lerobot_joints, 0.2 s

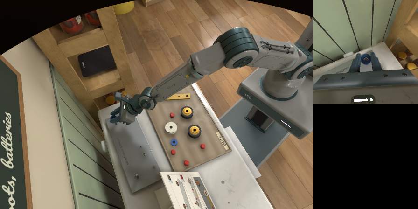R joints 19 51 -14 84 -135 5 -29, 718 -386 81, 59 -50 -63, -64 -77 1, 26. Torso joints 520. Base. Camera 808 106 919, -28 -42 -86, -75 66 -8
{"j1.pos": 18.8, "j2.pos": 50.5, "j3.pos": -13.6, "j4.pos": 84.1, "j5.pos": -134.9, "j6.pos": 4.5, "j7.pos": -29.3, "grip.pos": 24, "t1.pos": 520.4, "forward.pos": 0.0, "left.pos": 0.0, "turn_left.pos": 0.0}

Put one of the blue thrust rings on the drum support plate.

{"j1.pos": 19.6, "j2.pos": 51.0, "j3.pos": -12.2, "j4.pos": 84.2, "j5.pos": -135.4, "j6.pos": 5.4, "j7.pos": -29.4, "grip.pos": 0, "t1.pos": 520.4, "forward.pos": -0.1, "left.pos": 0.0, "turn_left.pos": 0.0}
